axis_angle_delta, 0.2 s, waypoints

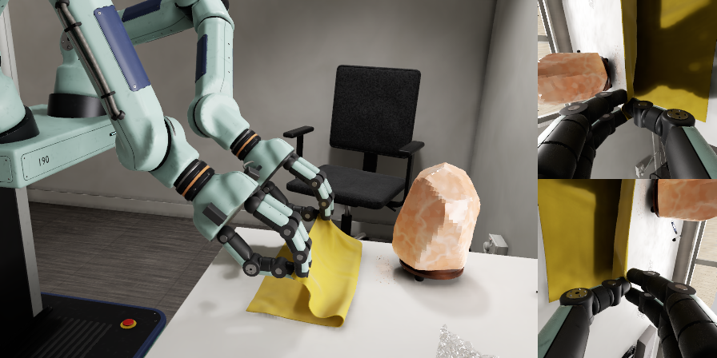R 749 -387 807, 80 -1 -61, 61 0 80, 0, tips 0 -7 178, 15 8 179, -15 7 179. L 763 -160 807, 79 -8 -61, -60 7 -80, 0, tips 0 7 177, 15 -8 179, -15 -8 179. Camera 836 -1019 1138, -19 93 -30, 98 21 2

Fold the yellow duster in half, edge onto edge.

right position: -1.6 0.2 -1.8; rotation: 0.20 0.98 0.07 1.4; thumb: 0.0 1.3 -0.6; index: 0.0 -0.9 -0.4; middle: 0.0 -1.1 -0.5
left position: -1.6 0.1 -1.8; rotation: 0.15 0.99 0.00 1.3; gripper: 0.0; thumb: 0.0 -1.3 -0.6; index: 0.0 1.1 -0.4; middle: 0.0 1.0 -0.4
